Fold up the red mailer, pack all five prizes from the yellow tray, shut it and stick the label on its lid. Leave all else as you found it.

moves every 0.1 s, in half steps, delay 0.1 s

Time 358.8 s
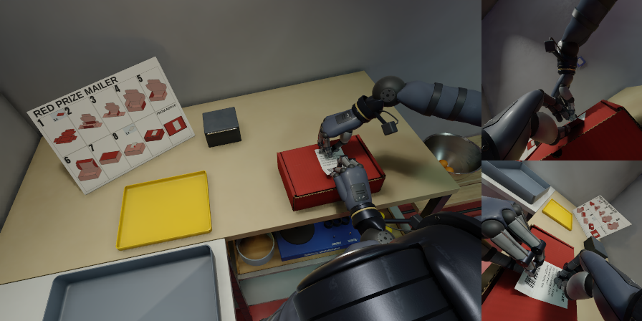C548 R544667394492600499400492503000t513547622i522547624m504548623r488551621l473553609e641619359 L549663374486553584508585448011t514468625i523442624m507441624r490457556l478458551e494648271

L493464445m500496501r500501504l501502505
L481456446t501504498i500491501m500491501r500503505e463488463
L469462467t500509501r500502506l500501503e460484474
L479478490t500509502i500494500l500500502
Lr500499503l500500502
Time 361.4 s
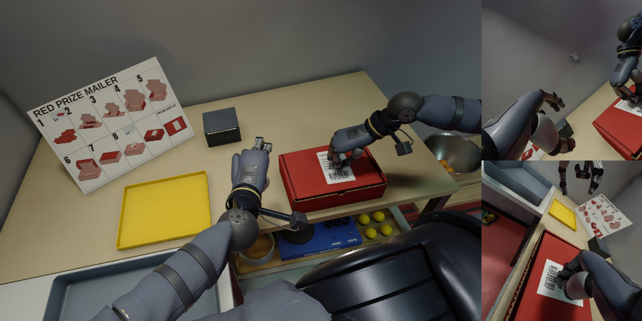C548 R549667380495600501401494509000t513548621i522549625m504549624r488551621l473553609e651621354 L493634361513576563486564425069t515495624i524411626m507411625r490460566l479461559e439589250

R504492476t506525486
R505504468 L502500500500500502500
R504520472
R503528486
R503526492
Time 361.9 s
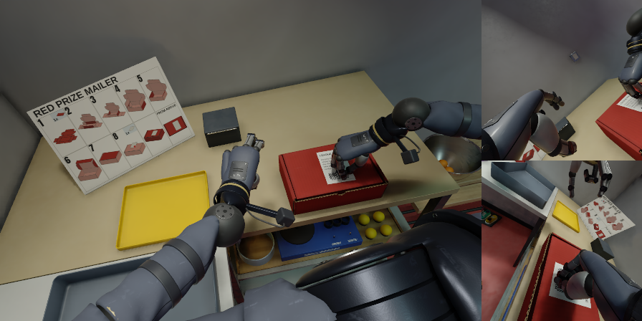C548 R550667374494600501401494509000t513548621i522549625m504549624r488551621l473553609e653623352 L493634361512577563485564425072t515497624i524409626m507410625r490460566l479461559e439588250

hold
hold
hold
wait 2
L500500500
L500500498
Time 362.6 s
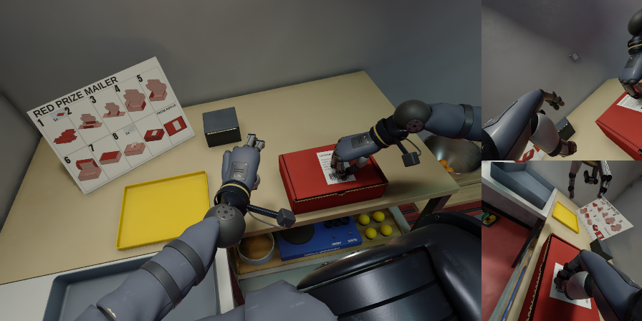C548 R549667373494600502401493509000t513548621i522548625m504549624r488551621l473553609e653623352 L493634361512577563485564425072t515497624i524409626m507410625r490460566l479461559e439588250

hold
L498500502
hold
hold
R504496496
R512466497498502498500t506524486
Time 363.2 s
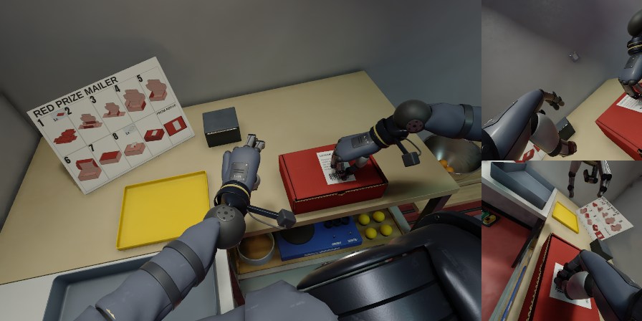C548 R550667373495600501401495509000t513549621i522549625m504549624r488551621l473553609e653622352 L493634360512577563485564425072t515497624i524409626m507410625r490460566l479461559e439588250

R545444508501508506500t505516492i498490495m501497498r500503500l500503500
R587444512503516510500t503501499i499499498m500502499r500504500l500504500
R615454512503522512500t502482503i500515502m500510501r500514500l500509500
R627464513505522514500t501488503i500505500m500506501r500504500l500504500
R629470513505524516500t501482503i499511500m500511501r500509500l501507500
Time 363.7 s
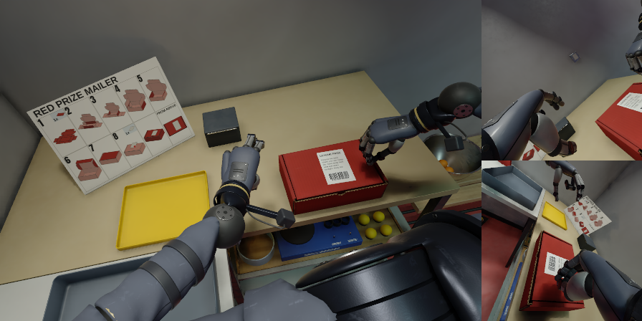C548 R574653376486599505404485524005t515538623i522559626m504556625r488560621l473560609e679611343 L493634361512577563485564425072t515497624i524409626m507410625r490460566l479461559e439588250

R627472513505524516500t500494501i499502499m500505500r500501500l500504500
R626474511505524514500t500489500i499510499m500512500r500510500l500511500
R618476510505524514500t500497500i500502500m500504500r500503500l499504500
R582482507503516510500t500490500i500510500m500510500r500510500l500510500
R544490506502508504500t500484500i500515500m500515500r500515500l500515500
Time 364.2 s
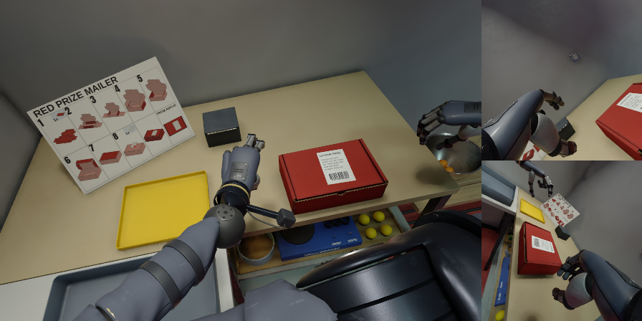C548 R604646378474596514414471542025t515527624i521567625m504567625r487568622l473569609e702581325 L493634360512577563485564425072t515497624i524409626m507410625r490460566l479461559e439588250

R526496504500506502500t500477500i500523500m500519501r500523500l499522499
R526498504500506502500t500481500i500518500m500517500l500517498
R526496500502504504500m500511500r500510500
R526496500502504504500
R526496500502504502500i500501500l500501500
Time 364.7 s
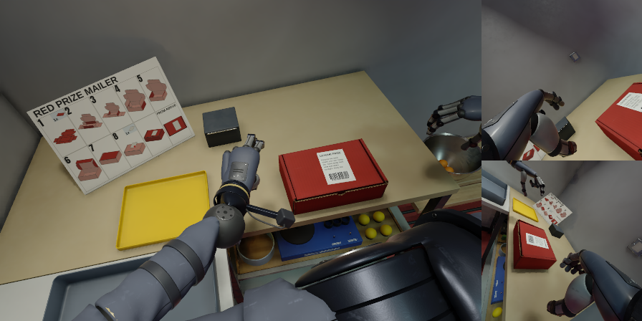C548 R611645379472595516417468546072t515503624i521590625m504590625r487591622l473592608e704572322 L493634361512577563485564425072t515497624i524409626m507410625r490460566l479461559e439588250

R524496502500504502500
R524496502500504502500
R522496502502504502500
hold
R504500500500500502500
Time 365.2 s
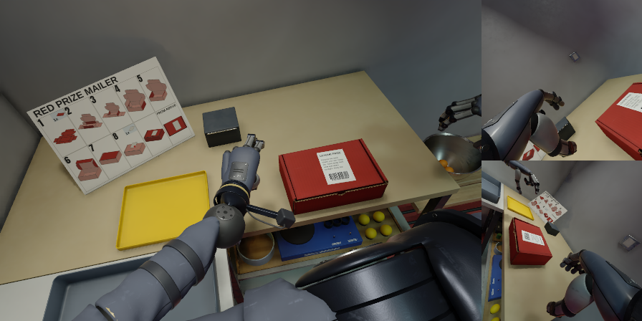C548 R617644380471594518419466549073t515503624i521590625m504590625r487591622l473592608e705566320 L493634361512577563485564425072t515497624i524409626m507410625r490460566l479461559e439588250

hold
hold
hold
hold
hold
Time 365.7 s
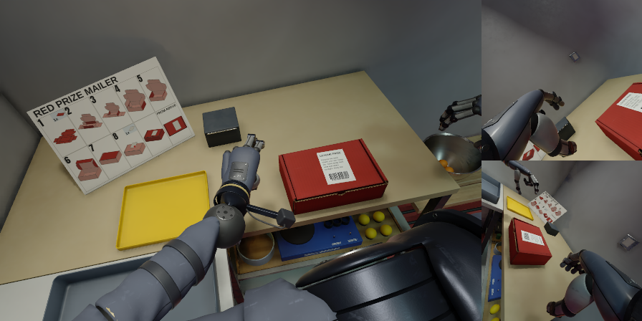C548 R617644380471594518420466549073t515503624i521590625m504590625r487591622l473592608e705566320 L493634361512577563485564425072t515497624i524409626m507410625r490460566l479461559e439588250

hold
hold
hold
hold
hold
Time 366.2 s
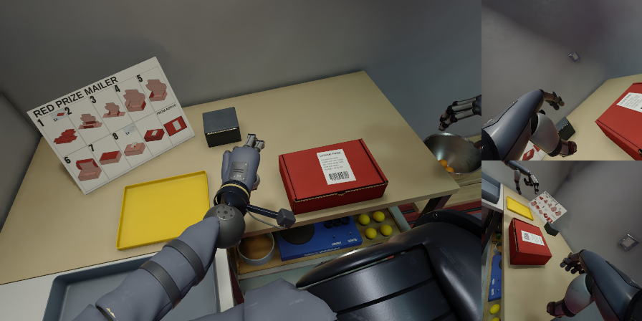C548 R617644380471594518420466549073t515503624i521590625m504590625r487591622l473592608e705566320 L493634361512577563485564425072t515497624i524409626m507410625r490460566l479461559e439588250

done
